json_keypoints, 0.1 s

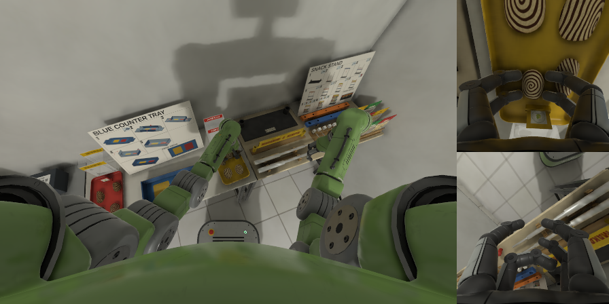R 428 -400 160, 0 0 -100, 26 97 0, 26, tips 18 -21 146, 18 22 146, -18 17 145, -18 22 97. L 513 -5 6, 0 1 -100, -45 90 0, 32, tips 18 25 131, 18 -24 130, -18 -24 130, -18 24 130. Base. Head 0 62. Camera 97 -2 827, 47 0 -88, 0 -100 0
{"right": {"points": [428.5, -400.1, 280.0, 422.4, -421.8, 159.9, 434.4, -377.3, 160.1], "thumb": [17.9, -20.6, 146.1], "index": [18.4, 21.5, 146.2], "middle": [-18.4, 16.8, 145.1], "ring": [-18.4, 21.7, 97.3]}, "left": {"points": [512.3, -5.6, 125.8, 500.9, 18.4, 5.9, 524.2, -28.4, 5.7], "thumb": [18.3, 24.6, 131.1], "index": [18.4, -23.7, 130.4], "middle": [-18.4, -23.9, 130.4], "ring": [-18.4, 23.6, 130.2]}, "base": [0.0, 0.0, 0.000], "head": [0.001, 1.079]}

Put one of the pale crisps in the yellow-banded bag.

{"right": {"points": [428.8, -400.0, 279.8, 422.6, -422.0, 159.7, 434.8, -377.0, 159.9], "thumb": [18.3, -20.4, 146.2], "index": [18.4, 21.0, 147.0], "middle": [-17.4, 16.1, 144.5], "ring": [-18.4, 21.8, 97.2]}, "left": {"points": [512.2, -4.6, 122.2, 500.8, 18.2, 2.1, 523.8, -28.1, 2.3], "thumb": [18.3, 24.3, 130.1], "index": [18.4, -23.9, 130.2], "middle": [-18.4, -24.2, 130.2], "ring": [-18.4, 24.0, 130.2]}}
